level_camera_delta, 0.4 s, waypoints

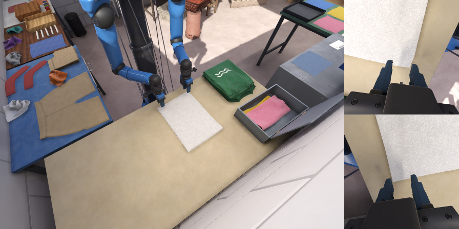R -133 914 656, 5 100 -6, 55 -8 -83, 38. L 59 915 782, 4 100 -7, -55 8 83, 37. Base. Camera 1792, -5 85 52, 100 6 0

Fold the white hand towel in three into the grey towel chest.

R548500443506500504500 L534499434505500503500
